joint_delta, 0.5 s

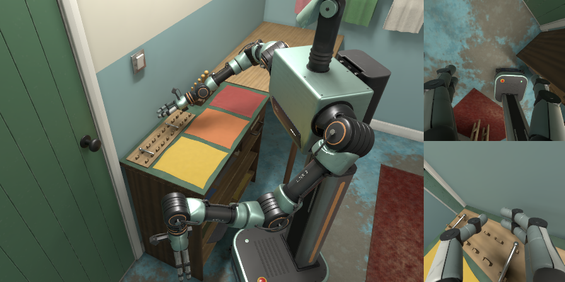R joints -33 67 96 86 7 89, 512 -520 904, 91 6 -41, -8 -95 -31, 22, tips 0 -20 145, 12 19 146, -12 19 146. L joints 28 0 88 0 -115 90, 545 237 894, 0 0 -100, 0 -100 0, 126, tips 0 75 145, 12 -74 147, -12 -74 147. Torso joints 741. Base. Camera 581 764 1828, -19 -73 -66, -97 24 1

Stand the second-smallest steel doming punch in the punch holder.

R570475512233363764501t500500500i500500500m500500500 L501500500500499500500 T499 B500500500
